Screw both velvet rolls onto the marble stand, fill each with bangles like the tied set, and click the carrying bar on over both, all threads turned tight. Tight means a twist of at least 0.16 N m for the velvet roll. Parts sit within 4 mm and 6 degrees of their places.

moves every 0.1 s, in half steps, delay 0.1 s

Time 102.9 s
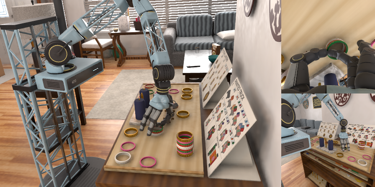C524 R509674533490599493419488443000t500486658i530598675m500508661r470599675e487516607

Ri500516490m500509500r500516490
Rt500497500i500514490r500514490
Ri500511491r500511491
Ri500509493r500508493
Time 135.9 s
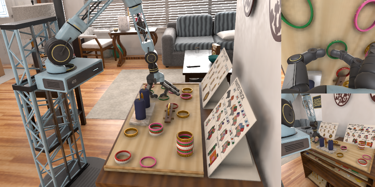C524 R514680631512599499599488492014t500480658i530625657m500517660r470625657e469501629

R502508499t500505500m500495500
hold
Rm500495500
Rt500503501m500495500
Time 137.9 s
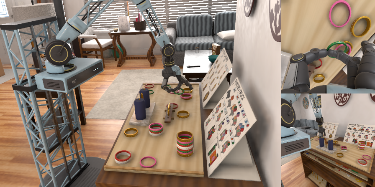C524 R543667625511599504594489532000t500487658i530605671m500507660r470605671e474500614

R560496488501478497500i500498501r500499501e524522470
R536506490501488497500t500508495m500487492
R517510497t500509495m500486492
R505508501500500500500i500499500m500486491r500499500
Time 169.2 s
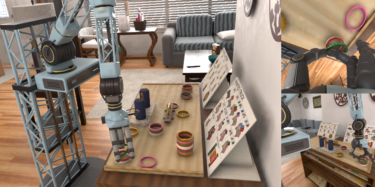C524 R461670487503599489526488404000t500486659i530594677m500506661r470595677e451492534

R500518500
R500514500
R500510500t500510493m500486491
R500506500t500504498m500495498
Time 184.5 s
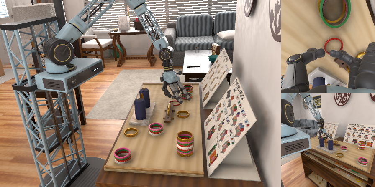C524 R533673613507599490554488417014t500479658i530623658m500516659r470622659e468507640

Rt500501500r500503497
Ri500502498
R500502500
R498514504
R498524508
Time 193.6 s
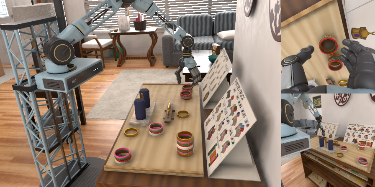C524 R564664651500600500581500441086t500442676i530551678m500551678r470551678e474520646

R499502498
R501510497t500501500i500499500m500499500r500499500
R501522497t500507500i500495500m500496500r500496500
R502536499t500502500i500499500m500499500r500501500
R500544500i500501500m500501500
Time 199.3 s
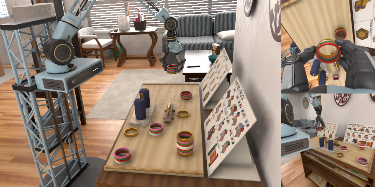C524 R533632627501600500585499447066t500453676i530529678m500542678r470532677e448483630

R405514428498494501500
R406516427498494501500
R406516427
R407516429499496503500
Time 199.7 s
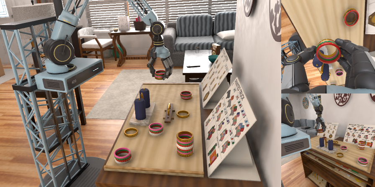C524 R513635612501600500587499450066t500453676i530529678m500542678r470532677e440475621

R415516434499496503500
R423514441498496501500
R437512451
R450508462
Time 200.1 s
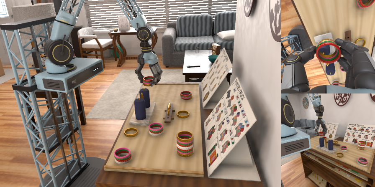C524 R496638600501600500588499453066t500453676i530529678m500542678r470532677e436470612

R469506474501498502500
R483504487
R491502493
R497500499498500501500
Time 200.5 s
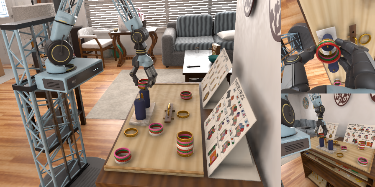C524 R491639596500600501589500454066t500453676i530529678m500542678r470532677e435469609

hold
hold
R499506498
R499514498
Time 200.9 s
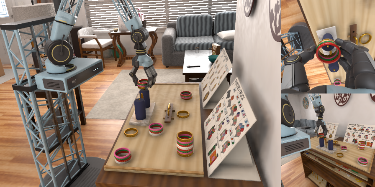C524 R491639596500600500589500454066t500453676i530529678m500542678r470532677e435469610

R499520498
R500522500
R499524498
R500528500
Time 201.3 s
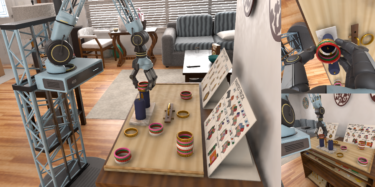C524 R491644596500600500589500454066t500453676i530529678m500542678r470532677e440472610

R502530499
R500532500
R499532498
R499536498
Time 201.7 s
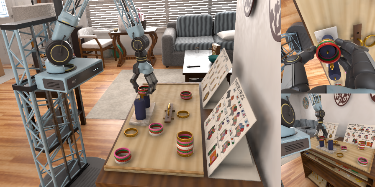C524 R491651596500600500589500454066t500453676i530529678m500542678r470532677e447476609

R500538500
R500540500
R500542500
R499544498
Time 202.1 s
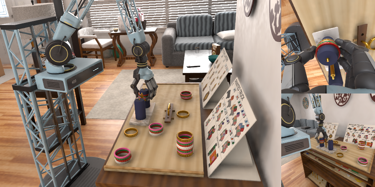C524 R491660596500600500589500454066t500453676i530529678m500542678r470532677e455481607

R500544500
R500540500
R499528498
R499518498
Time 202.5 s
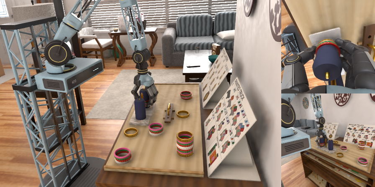C524 R491669596500600500589500454066t500453676i530529678m500542678r470532677e463487604

R499510498
R500508500t500512498i500492498m500493499r500499500
R500506500t500504500i500497500m500498500
Rt500499500i500501500m500501500r500501500
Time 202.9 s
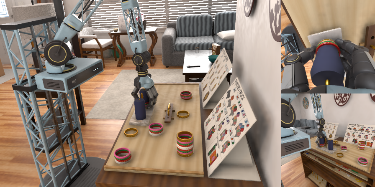C524 R491671596500600500589500454066t500453676i530529678m500542678r470532677e465488603

hold
Rt500499500i500501500m500501500r500502500
Ri500502500m500502500
Rt500497500i500504500m500504500r500503500
Rt500493500i500510500m500508500r500509500
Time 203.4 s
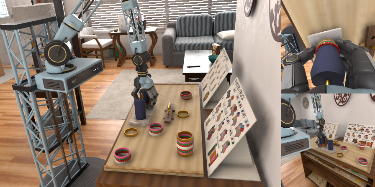C524 R491671596500600500589500454069t500451676i530531678m500543678r470534677e465488603

Rt500489500i500519500m500513500r500516501
Rt500492500i500523499m500513500
Rt500497500i500523499m500510500r500510501
R500498500t500501500i500510499m500501500r500508500
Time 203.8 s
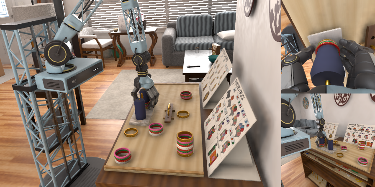C524 R491671596500600500589500454090t500442676i530550678m500556678r470546678e465488603

R500486500t500503500i500499500m500496500r500508500
R500468500t500503500i500494501m500494500r500504500
R498442501t500503500m500495500r500500499e445460532
R498420501t500503500r500498500e423448538
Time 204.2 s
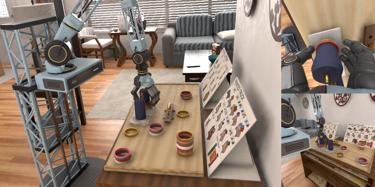C524 R491666596500600500589500454086t500444676i530553678m500553678r470553678e459483606

R499398503
R504390502500498500500t500498500i500502500m500502500r500502500
R531412514500486500500t500494500i500506500m500506500r500506500
R560446527498472501500t500493500i500507500m500507500r500507500
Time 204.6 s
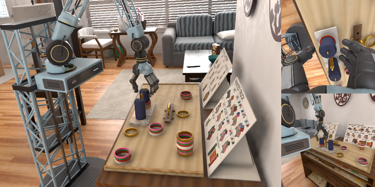C524 R492645596501600501589500455084t500445676i530552678m500552678r470552678e439472610

R584486537497458502500t500495500
R592512541498448501500
R593524543500442500500
R592524541500442500500
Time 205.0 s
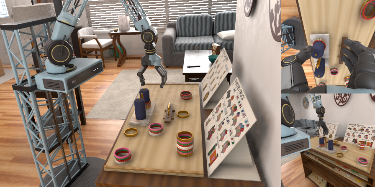C524 R509642604500600500599500486095t500440676i530558678m500558678r470558678e448477613

R589524541500440500500
R589524541501440497500e558542501
R586526540501440497500e556544500
R587524542501440497500e556546497
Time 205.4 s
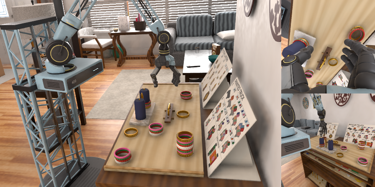C524 R529648613499600499595501530095t500440676i530558678m500558678r470558678e460487614

R589526541502442499500e557550494
R589526538502444499500
R581532536501450497500
R571534535501458497500
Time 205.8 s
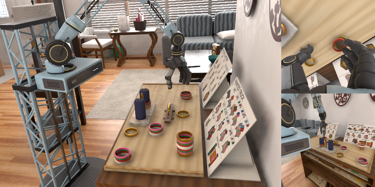C524 R547653621499600500574501567095t500440676i530558678m500558678r470558678e473498613

R553538527501468497500
R537540515502478499500
R517532506502488499500
R506520503
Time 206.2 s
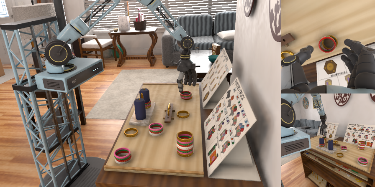C524 R558662626499600500558501582095t500440676i530558678m500558678r470558678e480508613

R501510502
hold
R499500498
hold
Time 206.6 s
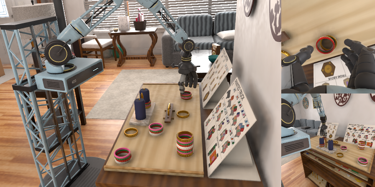C524 R558664626500600500557500582095t500440676i530558678m500558678r470558678e481509613

hold
hold
R496508498
R495518496
R496534498
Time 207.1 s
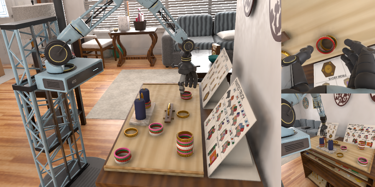C524 R558665626500600500557500582095t500440676i530558678m500558678r470558678e482509613

R500544500
R500546500
R500536500499500498500t500503500i500498500m500498500r500498500
R499524498t500506500i500495500m500495500r500494500
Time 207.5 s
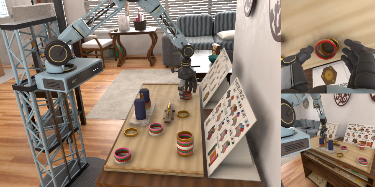C524 R558674626500600500557500582095t500440676i530558678m500558678r470558678e485515613

R499514498t500509500i500491500m500491500r500491500
R500506500t500510500i500489500m500489500r500489500
R499504498t500509500i500488500m500488500r500489500
Rt500504500i500495500m500499500r500495500
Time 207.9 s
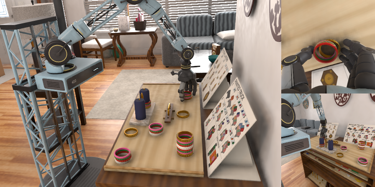C524 R558676626500600500557500582080t500446676i530552678m500549678r470549678e486516613

Rt500505500i500495500m500503500r500495500
Rt500505500i500495500r500495500
hold
Rt500505500r500495500
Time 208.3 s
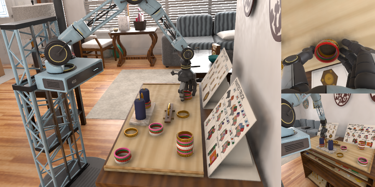C524 R558676626500600500557500582078t500448676i530550678m500550678r470542678e486516613

Rr500495500
Rt500505500r500495500
Rr500495500
Ri500499500r500495500
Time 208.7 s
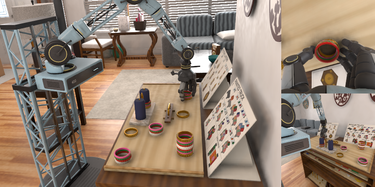C524 R558676626500600500557500582078t500449676i530549678m500550678r470537678e486516613

Rt500505500r500495500
Rt500504500i500498500m500498500r500499500
Rt500509499i500495500m500495500r500496499
Rt500515497i500492499m500492499r500493498
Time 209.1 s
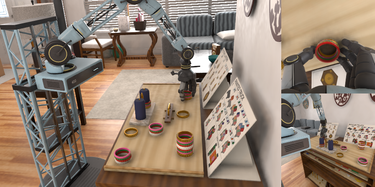C524 R558676626500600500557500582076t500450676i530549678m500550678r470535678e486516614

Rt500515497
Rt500515497i500488499m500492499r500491498
Rm500491500r500490499
Rt500513498i500496500m500489499r500488498
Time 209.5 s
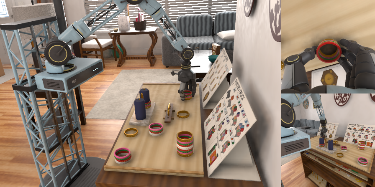C524 R558676626500600500557500582067t500457675i530541677m500547677r470533677e486516613

Rt500513498i500496500
Rt500514498
hold
R499496498
R499488498
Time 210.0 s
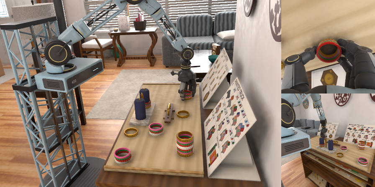C524 R558676626500600500557500582066t500457675i530537677m500546678r470532678e486516613

R496476498
R490468492500502500500
R471464475500508500500
R455464459501514502500
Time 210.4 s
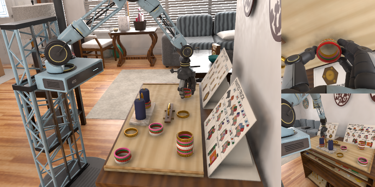C524 R555670623500600500559500581066t500457675i530537677m500546678r470532678e482510612

R438462446501520502500e461444481
R429460438500522500500
R425460435500524500500
R426458432499526503500
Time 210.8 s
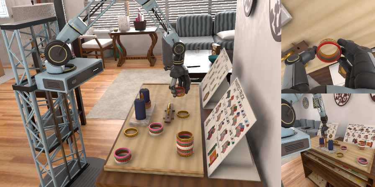C524 R541662611501600500571499570066t500457675i530537677m500546678r470532678e473497607

R426460432499528503500
R425460435499530503500
R427460434500530500500
R427460434500530500500
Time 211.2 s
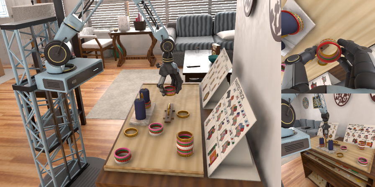C524 R525653597501600500585499553066t500457675i530537677m500546678r470532678e462486600

R426460432499528503500
R427460434499528503500
R427460434499528503500e443458482
R427460434499528503500e442460483
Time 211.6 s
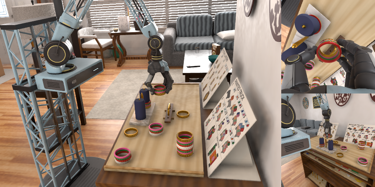C524 R509645583501600500594499534066t500457675i530537677m500546678r470532678e450476595

R425460435501528502500e439462480
R426462432501526502500e438464478
R429468438498522501500e444470480
R437478444498518501500e454478481
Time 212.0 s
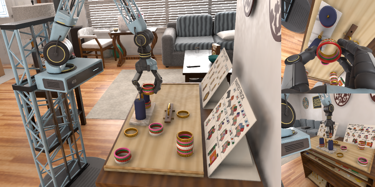C524 R493637569501600501599499516066t500457675i530537677m500546678r470532678e436468590

R450496455499514503500
R464514466499510503500
R482520481
R493516495
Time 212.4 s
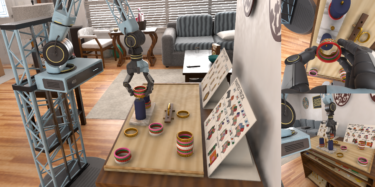C524 R485638562500600500600500508066t500457675i530537677m500546678r470532678e434467586

R497508499
hold
hold
hold
R496508498
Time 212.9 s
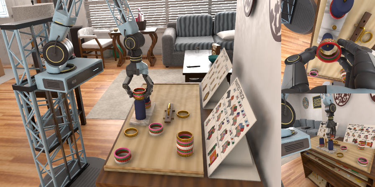C524 R484639562500600500600500508066t500457675i530537677m500546678r470532678e435467586

R495516496
R495520496
R499522498
R500526500
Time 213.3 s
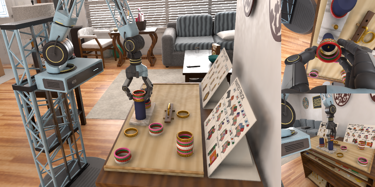C524 R483643561500600500600500508066t500457675i530537677m500546678r470532678e439469585

R500528500
R500530500
R500532500
R500534500
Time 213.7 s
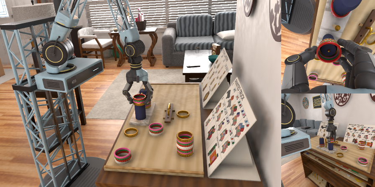C524 R484650561500600500600500508066t500457675i530537677m500546678r470532678e445473582

R500536500
R499538498
R500540500
R500542500
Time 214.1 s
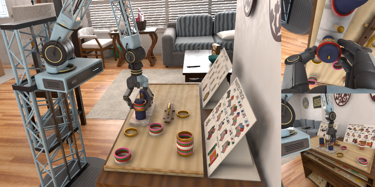C524 R484658561500600500600500508066t500457675i530537677m500546678r470532678e453478578

R500544500
R499544498
R500540500
R500528500
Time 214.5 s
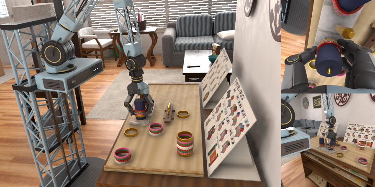C524 R484668562500600500600500508066t500457675i530537677m500546678r470532678e461485573

R500518500
R499510498
R499508498t500510499m500492499r500491498
R500506500t500503500i500499500m500497500r500497500
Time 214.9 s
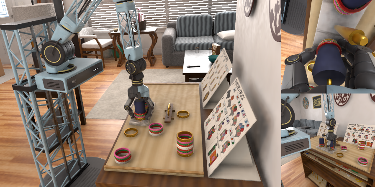C524 R484671561500600500600500508066t500457675i530537677m500546678r470532678e463487571

R500504500t500499500i500501500m500501500r500501500
hold
Ri500502500m500501500r500502500
Rt500499500i500502500m500502500r500502500
Rt500497500i500504500m500504500r500504500
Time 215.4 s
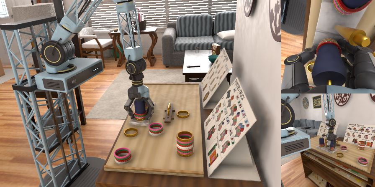C524 R484671561500600500600500508068t500455675i530538677m500547678r470533678e463487571

Rt500492500i500509500m500509500r500511500
Rt500488500i500512500m500513500r500519500
Rt500487501i500510501m500513501r500522500
Rt500488501m500511501r500520500
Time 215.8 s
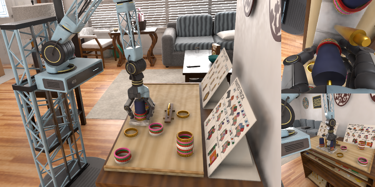C524 R484671561500600500600500508082t500449675i530547677m500554678r470544677e463487571

R500500500t500494501i500504501m500509500r500515500
R503486501t500502500r500501500
R501466502t500505500m500500499r500493500
R498436501m500494500
